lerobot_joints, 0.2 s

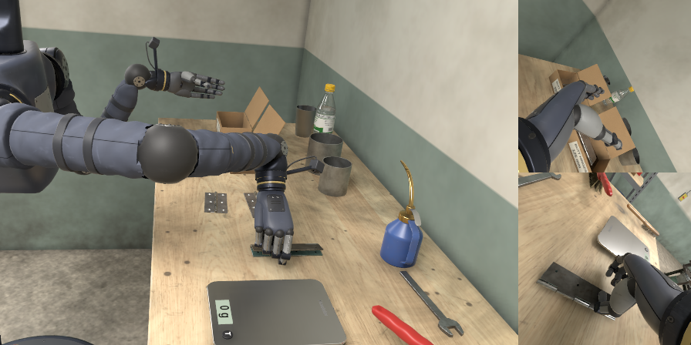R joints 96 27 -109 77 75 -103 139, 602 -247 8, 1 0 -100, 0 -100 0, 19, tips 17 23 105, 17 71 107, 6 43 74, -10 41 66, -21 39 60. L joints 8 22 22 141 17 -72 106, 513 354 207, 90 -43 -5, -42 -89 18, 96, tips 15 12 123, 21 -106 124, 4 -106 125, -13 -107 122, -28 -104 102. Torso joints 653. Camera 364 -1060 572, 20 89 -41, 98 -17 10
{"right_j1.pos": 95.8, "right_j2.pos": 26.7, "right_j3.pos": -108.9, "right_j4.pos": 77.3, "right_j5.pos": 74.7, "right_j6.pos": -103.2, "right_j7.pos": 139.1, "right_grip.pos": 20, "right_thumb_x.pos": 16.8, "right_thumb_y.pos": 22.8, "right_thumb_z.pos": 104.9, "right_index_x.pos": 17.0, "right_index_y.pos": 71.2, "right_index_z.pos": 107.3, "right_middle_x.pos": 6.3, "right_middle_y.pos": 43.3, "right_middle_z.pos": 74.0, "right_ring_x.pos": -9.7, "right_ring_y.pos": 40.7, "right_ring_z.pos": 66.0, "right_little_x.pos": -21.5, "right_little_y.pos": 39.1, "right_little_z.pos": 59.6, "left_j1.pos": 8.3, "left_j2.pos": 21.6, "left_j3.pos": 21.7, "left_j4.pos": 140.6, "left_j5.pos": 17.3, "left_j6.pos": -72.1, "left_j7.pos": 105.8, "left_grip.pos": 100, "left_thumb_x.pos": 15.0, "left_thumb_y.pos": 12.0, "left_thumb_z.pos": 123.1, "left_index_x.pos": 21.1, "left_index_y.pos": -105.7, "left_index_z.pos": 124.2, "left_middle_x.pos": 3.9, "left_middle_y.pos": -106.2, "left_middle_z.pos": 125.3, "left_ring_x.pos": -12.6, "left_ring_y.pos": -106.9, "left_ring_z.pos": 121.5, "left_little_x.pos": -28.1, "left_little_y.pos": -104.4, "left_little_z.pos": 102.2, "t1.pos": 653.3}

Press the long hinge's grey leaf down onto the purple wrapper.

{"right_j1.pos": 95.7, "right_j2.pos": 26.6, "right_j3.pos": -109.1, "right_j4.pos": 77.0, "right_j5.pos": 74.7, "right_j6.pos": -103.2, "right_j7.pos": 138.9, "right_grip.pos": 24, "right_thumb_x.pos": 15.7, "right_thumb_y.pos": 18.8, "right_thumb_z.pos": 106.8, "right_index_x.pos": 16.0, "right_index_y.pos": 74.2, "right_index_z.pos": 107.3, "right_middle_x.pos": 6.3, "right_middle_y.pos": 43.9, "right_middle_z.pos": 73.5, "right_ring_x.pos": -9.8, "right_ring_y.pos": 40.7, "right_ring_z.pos": 65.7, "right_little_x.pos": -21.3, "right_little_y.pos": 39.1, "right_little_z.pos": 59.7, "left_j1.pos": 8.5, "left_j2.pos": 21.6, "left_j3.pos": 21.5, "left_j4.pos": 140.5, "left_j5.pos": 17.1, "left_j6.pos": -72.2, "left_j7.pos": 105.8, "left_grip.pos": 100, "left_thumb_x.pos": 15.0, "left_thumb_y.pos": 12.0, "left_thumb_z.pos": 123.1, "left_index_x.pos": 21.1, "left_index_y.pos": -105.6, "left_index_z.pos": 124.2, "left_middle_x.pos": 3.9, "left_middle_y.pos": -106.2, "left_middle_z.pos": 125.3, "left_ring_x.pos": -12.6, "left_ring_y.pos": -106.9, "left_ring_z.pos": 121.5, "left_little_x.pos": -28.2, "left_little_y.pos": -104.4, "left_little_z.pos": 102.2, "t1.pos": 652.9}
